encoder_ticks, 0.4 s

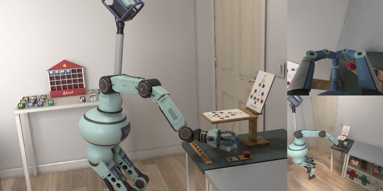R joints 31 73 50 143 48 42, 780 -367 906, 100 -8 -4, -2 20 -98, 0, tips 0 -5 133, 7 4 133, -6 5 133. Torso joints 248. Base. Camera 901 -1901 1517, -34 91 -24, 94 34 -7
2399,2877,2622,3678,2589,2528,0,0,-5,133,7,4,133,-6,5,133,248,0,0,2048

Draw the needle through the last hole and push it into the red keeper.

2354,2948,2452,3678,2475,2565,0,0,-1,130,0,0,128,-1,1,129,248,0,0,2048
